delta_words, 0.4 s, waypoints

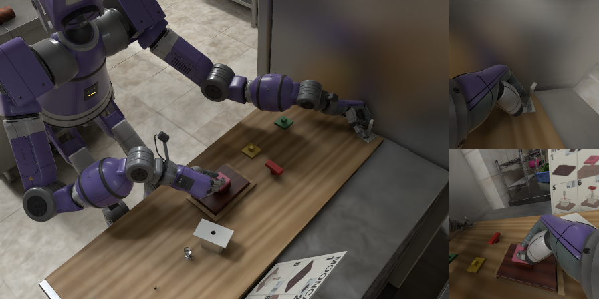R -59 893 680, 53 66 54, 72 0 -70, 2, tips 17 34 124, 16 58 125, 7 45 63, -10 44 56. L 397 940 883, 51 64 -57, -74 0 -67, 8, tips 15 -30 124, 16 -61 125, 6 -44 69, -10 -40 61. Base. Camera 973, -3 75 66, 100 5 0

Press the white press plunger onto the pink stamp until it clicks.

R tipaway 0 open 1t500499500i500501500m500500500r500500500 L left 6 up 20 near 3 cw 1 close 8t502480494i503519493m500500495r500499497 B500500500
